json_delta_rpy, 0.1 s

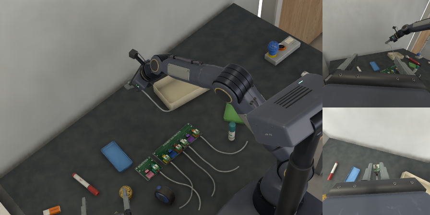R 712 -99 247, 64 23 -73, 34 -94 0, 19. L 393 293 323, 80 -59 -9, -58 -81 6, 110. Base. Camera -220 543 1531, 47 -39 -79, -72 -69 -8

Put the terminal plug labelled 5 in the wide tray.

{"right": {"position": {"x": 1.1, "y": 0.1, "z": -0.8}, "grip": 0.09}, "left": {"position": {"x": 0.9, "y": -0.2, "z": -0.3}}}
